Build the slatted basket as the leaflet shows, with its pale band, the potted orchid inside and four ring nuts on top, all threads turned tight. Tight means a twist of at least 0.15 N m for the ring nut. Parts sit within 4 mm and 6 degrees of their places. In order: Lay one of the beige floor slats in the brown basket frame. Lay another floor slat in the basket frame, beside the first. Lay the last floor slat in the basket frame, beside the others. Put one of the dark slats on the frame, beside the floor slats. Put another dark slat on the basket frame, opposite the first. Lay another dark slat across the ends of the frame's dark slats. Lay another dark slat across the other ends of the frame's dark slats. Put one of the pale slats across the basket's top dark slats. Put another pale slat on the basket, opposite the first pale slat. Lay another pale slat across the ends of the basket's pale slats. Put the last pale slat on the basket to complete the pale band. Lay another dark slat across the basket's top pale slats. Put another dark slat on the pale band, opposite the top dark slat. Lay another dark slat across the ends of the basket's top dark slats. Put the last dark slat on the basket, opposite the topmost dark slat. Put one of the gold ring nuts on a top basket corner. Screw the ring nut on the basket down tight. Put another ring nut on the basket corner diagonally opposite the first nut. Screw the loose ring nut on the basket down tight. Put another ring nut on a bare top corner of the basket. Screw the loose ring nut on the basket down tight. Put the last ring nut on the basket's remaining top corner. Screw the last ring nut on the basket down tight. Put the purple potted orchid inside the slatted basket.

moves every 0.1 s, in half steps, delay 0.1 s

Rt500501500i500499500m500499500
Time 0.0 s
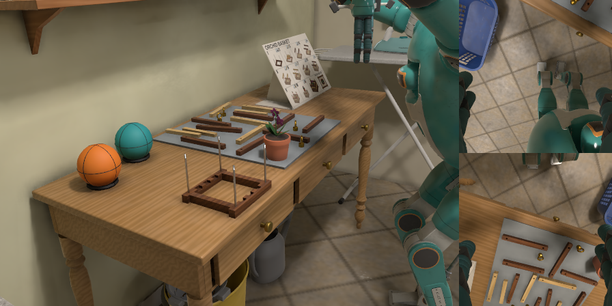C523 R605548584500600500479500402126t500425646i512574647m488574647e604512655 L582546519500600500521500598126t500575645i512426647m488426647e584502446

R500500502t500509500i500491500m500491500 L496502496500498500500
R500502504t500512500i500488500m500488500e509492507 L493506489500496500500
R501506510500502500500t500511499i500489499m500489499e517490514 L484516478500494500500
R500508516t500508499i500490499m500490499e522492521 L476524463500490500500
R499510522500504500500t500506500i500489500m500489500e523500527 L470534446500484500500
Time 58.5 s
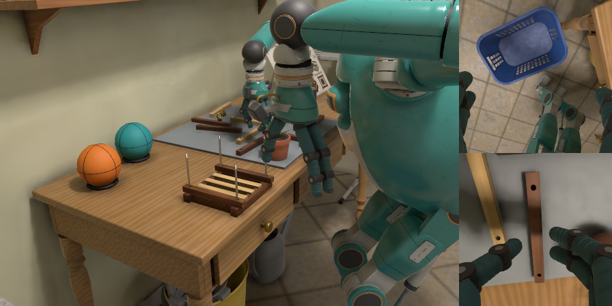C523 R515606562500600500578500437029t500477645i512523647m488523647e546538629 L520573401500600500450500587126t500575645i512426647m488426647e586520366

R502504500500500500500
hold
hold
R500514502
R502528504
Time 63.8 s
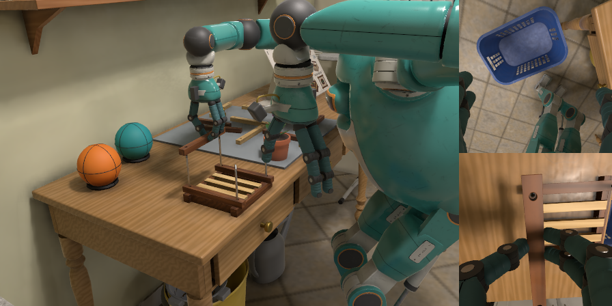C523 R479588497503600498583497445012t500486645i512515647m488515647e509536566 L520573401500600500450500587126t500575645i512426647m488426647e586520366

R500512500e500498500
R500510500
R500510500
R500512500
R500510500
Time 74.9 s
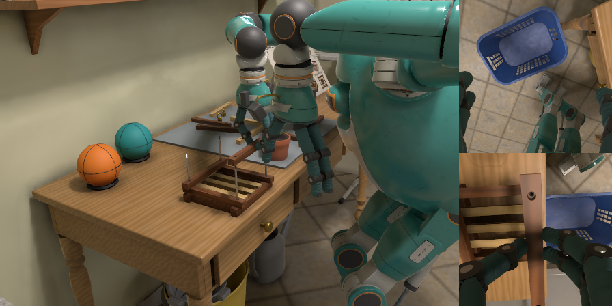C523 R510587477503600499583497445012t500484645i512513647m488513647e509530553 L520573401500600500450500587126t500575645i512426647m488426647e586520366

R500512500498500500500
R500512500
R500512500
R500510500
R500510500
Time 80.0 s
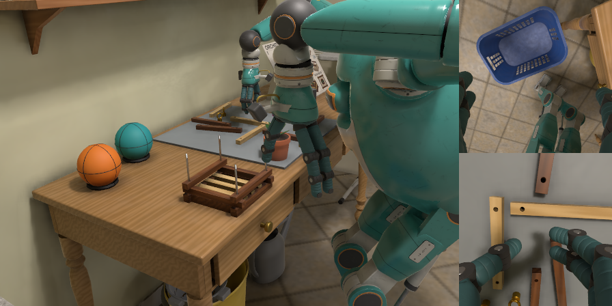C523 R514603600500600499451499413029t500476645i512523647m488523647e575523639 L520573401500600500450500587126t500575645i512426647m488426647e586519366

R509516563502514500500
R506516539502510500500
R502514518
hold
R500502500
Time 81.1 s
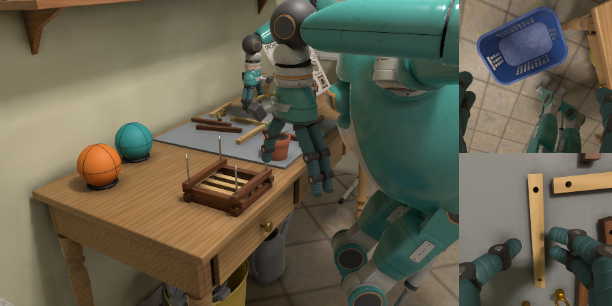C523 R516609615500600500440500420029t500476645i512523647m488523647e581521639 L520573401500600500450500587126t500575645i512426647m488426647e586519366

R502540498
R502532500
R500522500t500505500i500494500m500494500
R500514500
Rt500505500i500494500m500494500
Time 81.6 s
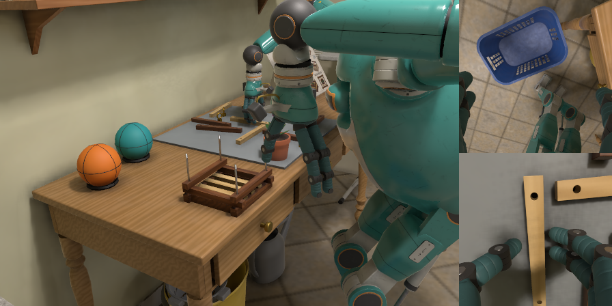C523 R517617614500600500440500420027t500477645i512521647m488521647e578524640 L520573401500600500450500587126t500575645i512426647m488426647e586519366

R500502500500502500500t500505500i500494500m500494500
Rt500505500i500494500m500494500
Rt500501500i500494499m500497499
Rt500507497i500494497m500494497
R500498502t500516493i500488495m500487495
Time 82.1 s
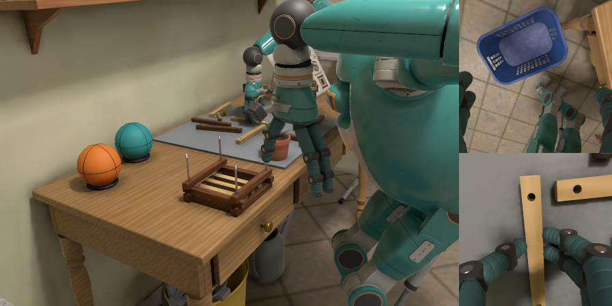C523 R517618614500600500440500420015t500483646i512514648m488515648e577525640 L520573401500600500450500587126t500575645i512426647m488426647e586519366

R500488502t500524488i500483492m500482492
R498472498
R495454487t500523489i500482492m500482492
R490444469
R479446439500502500500
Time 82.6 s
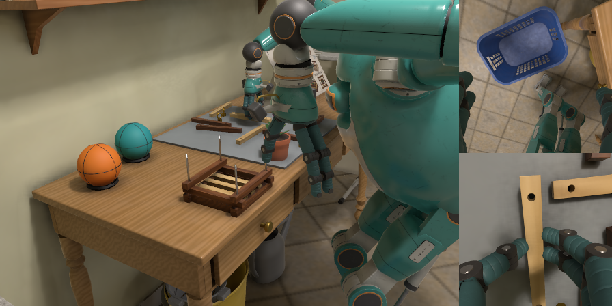C523 R516613614500600500440500420012t500484645i512513647m488514647e579523640 L520573401500600500450500587126t500575645i512426647m488426647e586519366

R470454410500504500500
R462458389500506500500e425516485
R461460381500506500500e406510473
R460462377500504500500
R462464375500504500500
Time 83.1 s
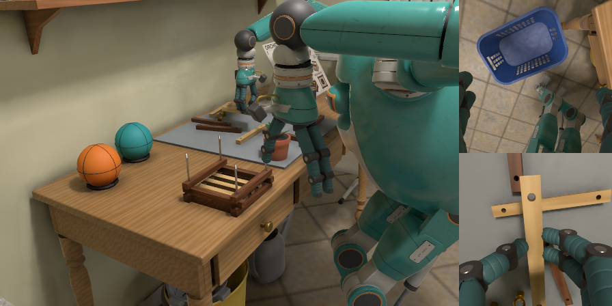C523 R508600589500600500437500423012t500485645i512513647m488514647e564525636 L520573401500600500450500587126t500575645i512426647m488426647e586520366

R466466375498504500500
R470468374498504500500
R478470373500502500500e401500420
R489474370500498500500e411494417
R501478369500494500500e418494408
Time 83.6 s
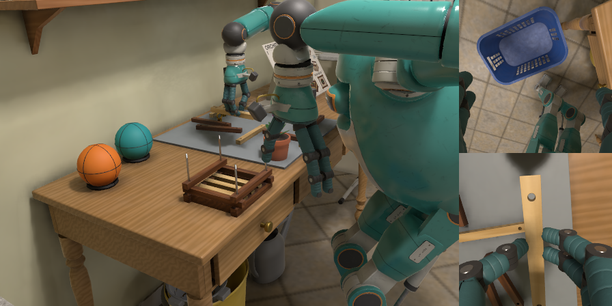C523 R500591555500600500434500425012t500485645i512513647m488514647e536528620 L520573401500600500450500587126t500575645i512426647m488426647e586520366

R511480370500494500500e428492405
R519482369498492502500
R525486372498490502500
R526488380498490500500
R526492394500492500500
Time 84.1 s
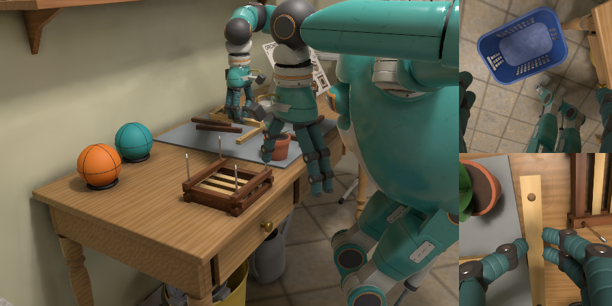C523 R503586520500600500440500420012t500485645i512513647m488514647e516526593 L520573401500600500450500587126t500575645i512426647m488426647e586520366

R522498414500494502500e479492419
R516506435498496502500e487498438
R508512463498496500500e494502469
R504512484e496508483
R501504494e498504496
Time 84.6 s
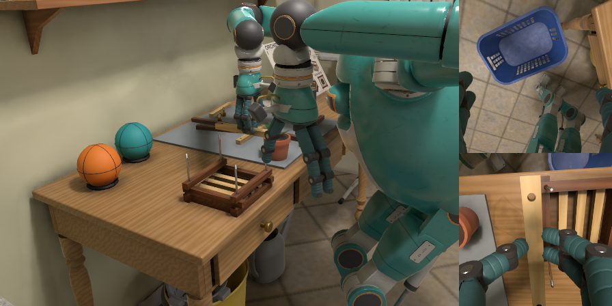C523 R508586499500600500444500417012t500485645i512513647m488514647e511526574 L520573401500600500450500587126t500575645i512426647m488426647e586520366

hold
hold
hold
R500502500
R496502496
R495500491498500502500
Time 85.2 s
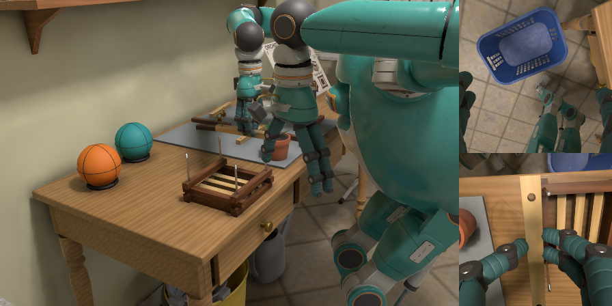C523 R508587498500600500444500417012t500485645i512513647m488514647e510526573 L520573401500600500450500587126t500575645i512426647m488426647e586520366

R493500489
R493500491
R493500491
R495500491498500502500
R497502494
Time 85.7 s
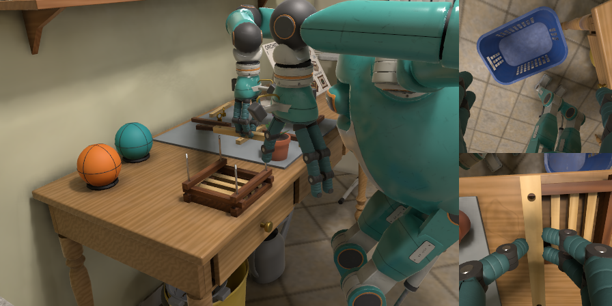C523 R507587496499600499444499417012t500485645i512513647m488514647e510527571 L520573401500600500450500587126t500575645i512426647m488426647e586520366

R496504496
R498508498
R500510498
R500512500
R500512500
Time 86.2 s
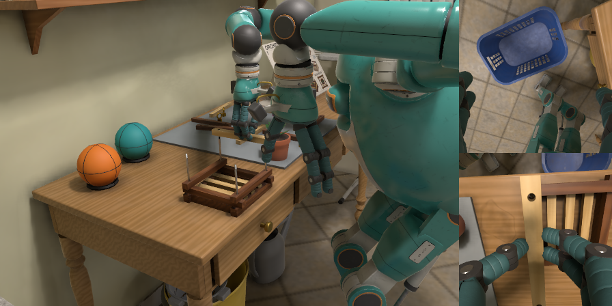C523 R506588495499600498444498417012t500485645i512513647m488514647e510528570 L520573401500600500450500587126t500575645i512426647m488426647e586520366

R500512500
R500510500
R500510500
R500510500
hold
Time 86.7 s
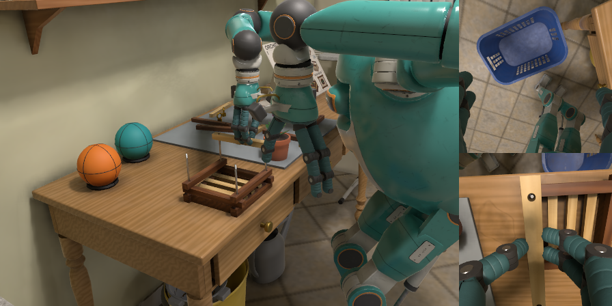C523 R506591495499600498444498417012t500485645i512513647m488514647e510529570 L520573401500600500450500587126t500575645i512426647m488426647e586520366

hold
hold
R500506500
R500514500
R500528500
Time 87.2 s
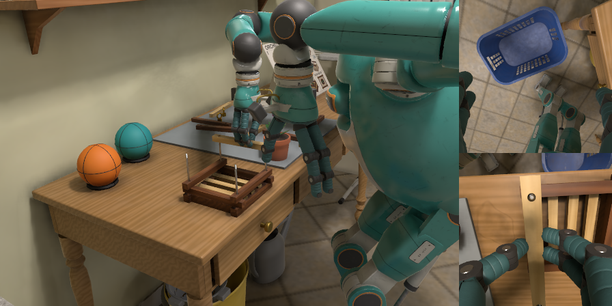C523 R506593495499600498444498417012t500485645i512513647m488514647e509530570 L520573401500600500450500587126t500575645i512426647m488426647e586520366

R500538500
R500546500
R500548500e498522498
R500540500
R500528500t500517492i500486494m500486494
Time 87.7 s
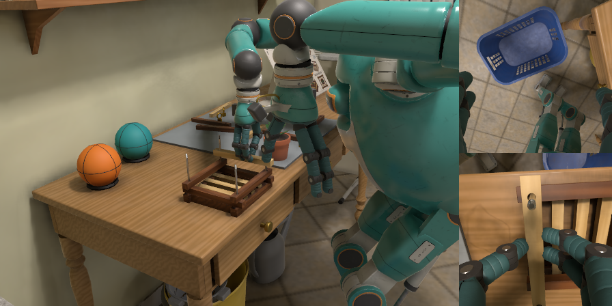C523 R506604495499600498444498417012t500485645i512513647m488514647e509536570 L520573401500600500450500587126t500575645i512426647m488426647e586520366

R500516500t500506498i500495498m500495498
R500508500t500499500i500501500m500501500
Rt500498500i500502500m500502500
Rt500497500i500503500m500503500
Rt500496500i500504500m500504500
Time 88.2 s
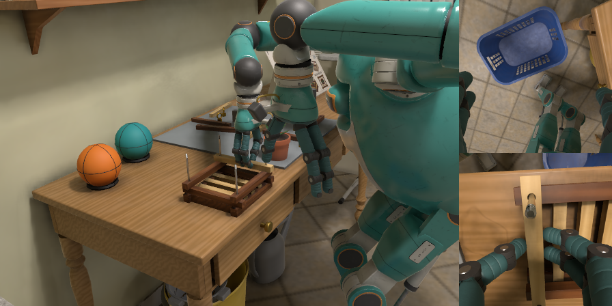C523 R506607495499600498444498417017t500482645i512516647m488516647e509538569 L520573401500600500450500587126t500575645i512426647m488426647e586520366

Rt500494500i500507500m500507500
Rt500496500i500505500m500505500
hold
R500496500
R500488500
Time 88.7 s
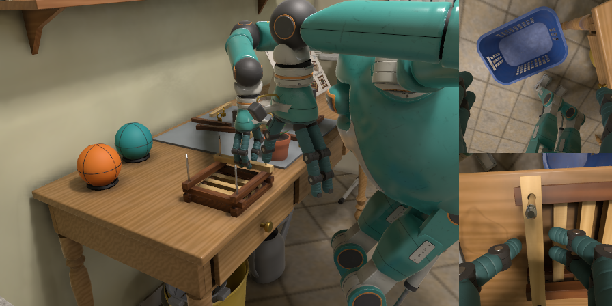C523 R506607495499600498444498417028t500477645i512522647m488522647e509538570 L520573401500600500450500587126t500575645i512426647m488426647e586520366

R499478506
R498466520
R497462542500496498500
R495472574500494498500
R495488600500494498500
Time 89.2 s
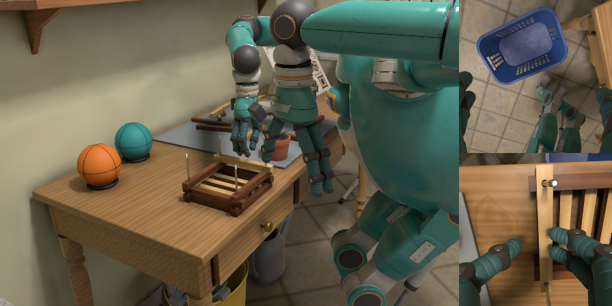C523 R505600501499600498446498416029t500476645i512522647m488522647e510534575 L520573401500600500450500587126t500575645i512426647m488426647e586520366

R496498618500492500500e538488611
R499500627502492500500e549486614
R505502629e561490616
R511504628500498498500e572490609
R516504627
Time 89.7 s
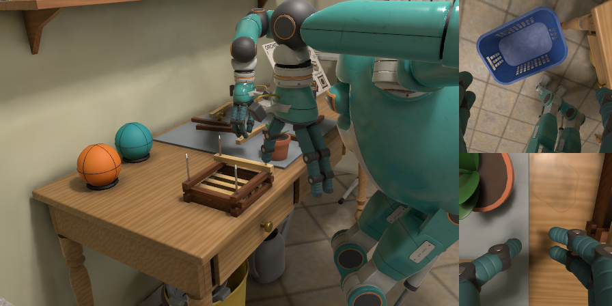C523 R506599534499600498450498413029t500476645i512522647m488522647e521532604 L520573401500600500450500587126t500575645i512426647m488426647e586520366

R520504627502500498500
R522506627
R524504628502502498500
R526504628
R526504626502502500500
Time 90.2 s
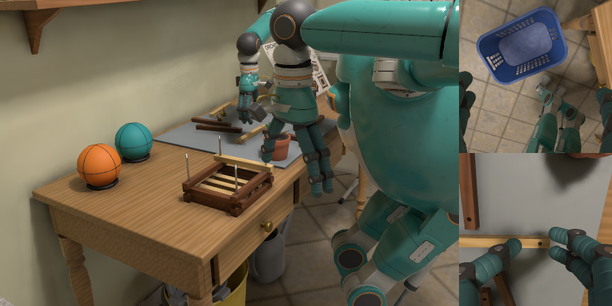C523 R511601569500600499450499413029t500476645i512522647m488522647e548528630 L520573401500600500450500587126t500575645i512426647m488426647e586520366

R526504626502504500500
R528504626
R528504628500504498500
R528506628
R528506628502502498500
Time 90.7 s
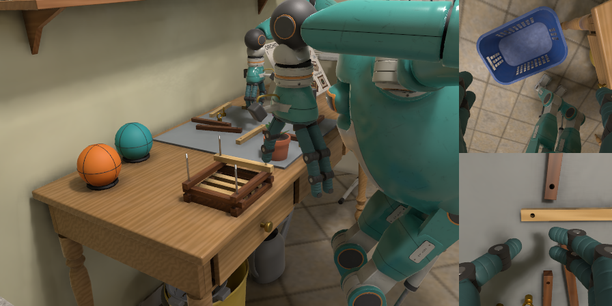C523 R519602603500600499447499415029t500476645i512522647m488522647e578521639 L520573401500600500450500587126t500575645i512426647m488426647e586520366

R528506626502502500500
R528506626502504500500e555488496
R528506624
R525506616502502500500
R525508601502502498500
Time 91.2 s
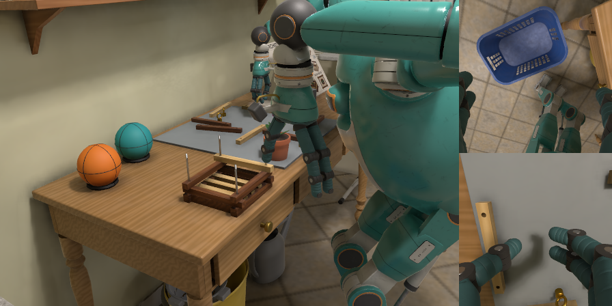C523 R526603637500600499445499416029t500476645i512522647m488522647e595517638 L520573401500600500450500587126t500575645i512426647m488426647e586520366

R519512583502502498500
R513514560
R508516535
R504512517
R501506506
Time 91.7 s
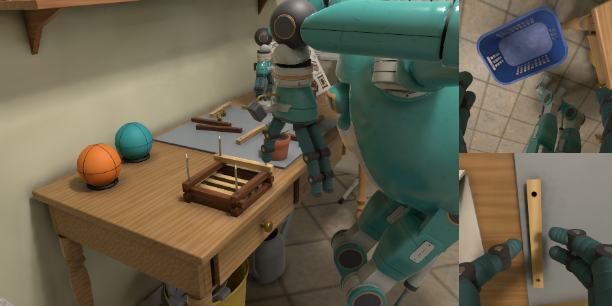C523 R530607654500600500444500417029t500476645i512522647m488522647e596516638 L520573401500600500450500587126t500575645i512426647m488426647e586520366

hold
hold
R498514498500502500500
R496528498
R496538500
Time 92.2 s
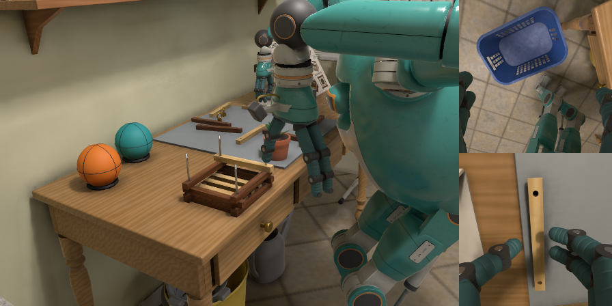C523 R530609654500600500444500417029t500476645i512522647m488522647e595517638 L520573401500600500450500587126t500575645i512426647m488426647e586520366

R498540500
R500534500
R500526500t500504501i500495500m500495500
R502516500i500494500m500494500
R500508500t500505500i500494500m500494500
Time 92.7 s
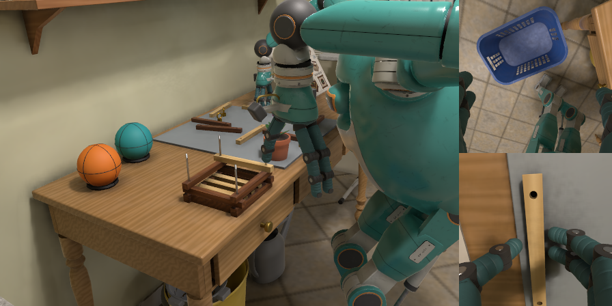C523 R529618654500600500443500418025t500478646i512520647m488520647e590519639 L520573401500600500450500587126t500575645i512426647m488426647e586520366

Rt500506500i500494500m500494500
Rt500506500i500494500m500494500
Rt500503500i500494500m500494500
Rt500509496i500493497m500493497
Rt500518492i500487494m500487494
R500492500t500525487i500482491m500482491
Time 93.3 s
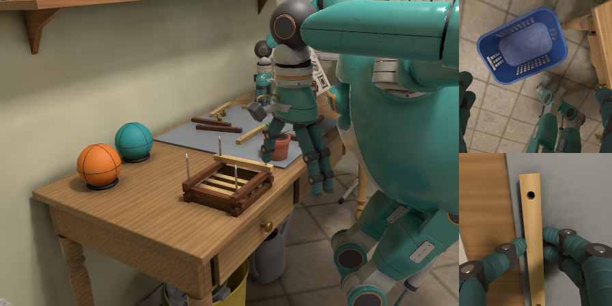C523 R529618654500600500443500418014t500483646i512514648m488514648e590519639 L520573401500600500450500587126t500575645i512426647m488426647e586520366

R500478498t500523488
R497460490t500524488i500482492m500481492
R491450477
R482452446500502500500i500481492
R472458414
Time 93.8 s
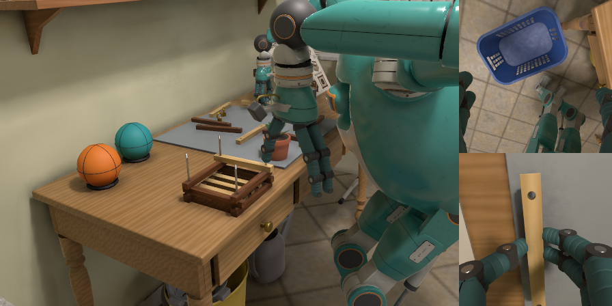C523 R529611652500600500443500418012t500485645i512513647m488514647e593517639 L520573401500600500450500587126t500575645i512426647m488426647e586520366

R464466393500502500500
R461472381500504500500
R460474377
R460474375498502500500
R462476375498502500500
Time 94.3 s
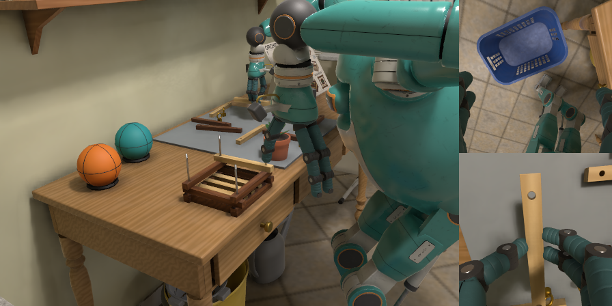C523 R520602623500600501441501419012t500485645i512513647m488514647e588518639 L520573401500600500450500587126t500575645i512426647m488426647e586520366

R462476375e422518495
R462476375500504500500e411512488
R460474377e402512479
R462476375498502500500
R464476375
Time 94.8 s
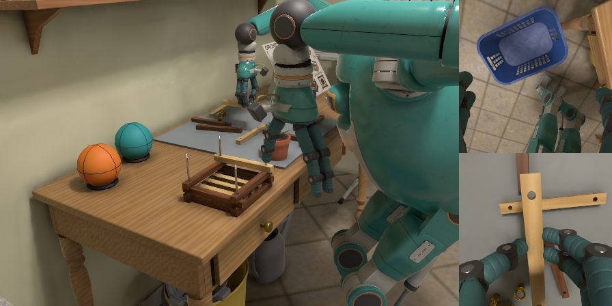C523 R511596593500600501440501420012t500485645i512514647m488514647e565523636 L520573401500600500450500587126t500575645i512426647m488426647e586520366

R466476373500502502500
R466478373
R468478374e400498424
R472478374e409492415
R474478372e414494404
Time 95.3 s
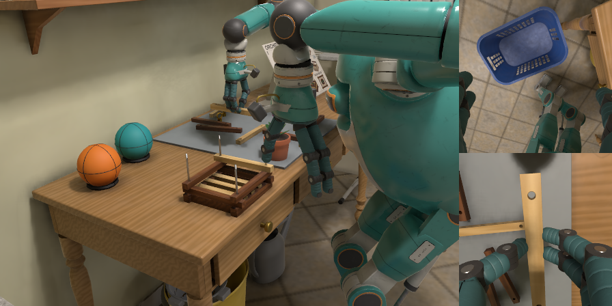C523 R500589556500600501439500421012t500485645i512514647m488514647e536525620 L520573401500600500450500587126t500575645i512426647m488426647e586520366

R477480370e423494397
R481482369498498500500e434496394
R483484369e444496389
R485486369500496502500e453496380
R485490369e464498377
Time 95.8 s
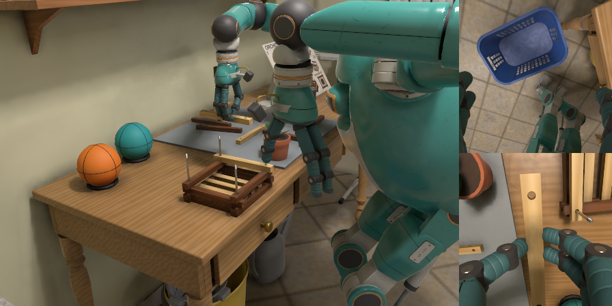C523 R494583520501600500439501420012t500485645i512514647m488514647e516524592 L520573401500600500450500587126t500575645i512426647m488426647e586520366

R485498369500496502500e474500374
R487502372498496502500e486500378
R488504378498496502500
R487506388500496502500
R488512408500496502500
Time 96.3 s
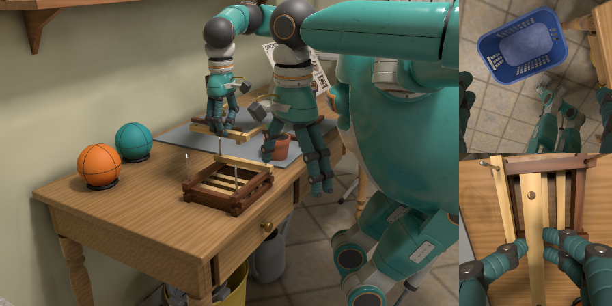C523 R491582485501600500442501418012t500485645i512514647m488514647e510524557 L520573401500600500450500587126t500575645i512426647m488426647e586520366

R492516431
R493516457498498502500
R497514477
R497510492
hold
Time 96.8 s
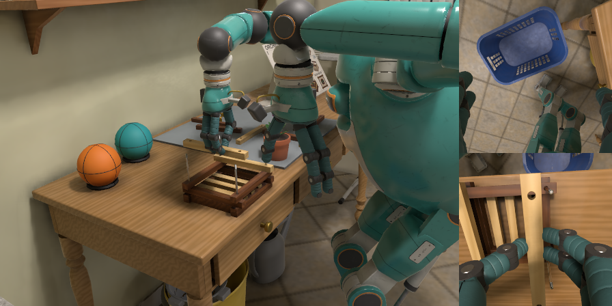C523 R489586469501600500444501417012t500485645i512514647m488514647e512528539 L520573401500600500450500587126t500575645i512426647m488426647e586520366

hold
hold
R500500500
R496500496498500500500
R493500491
R493500489498500502500
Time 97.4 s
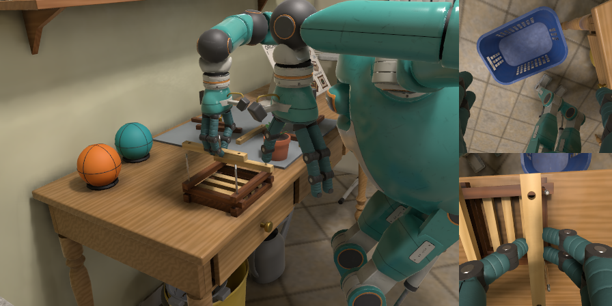C523 R488587468500600499444500417012t500485645i512514647m488514647e512528539 L520573401500600500450500587126t500575645i512426647m488426647e586520366

R495500491498500502500
R493500491
R493500491498500500500
R495502491
R498504496
